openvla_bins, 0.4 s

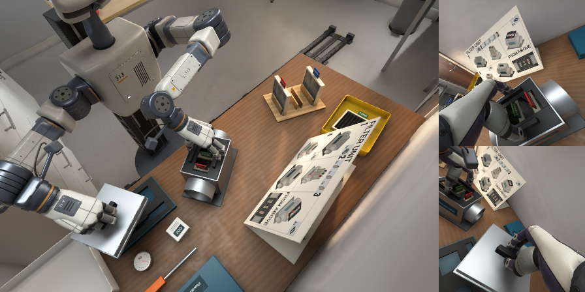R -289 177 590, 9 50 86, 95 21 -22, 10, tips 16 34 124, 24 58 126, 6 58 125, -10 43 56, -22 42 51. L -48 22 749, 12 49 86, -95 -19 24, 86, tips 14 3 125, 24 -98 126, 6 -98 125, -10 -42 56, -22 -41 51. Base. Camera 809, -9 -50 -86

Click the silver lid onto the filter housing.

128 128 128 128 128 128 0 128 128 128 128 128 128 128 128 128 128 128 128 128 128 128 130 129 132 127 127 129 191 128 128 128 128 128 128 128 128 128 128 128 128 128 128 128 128 128 128
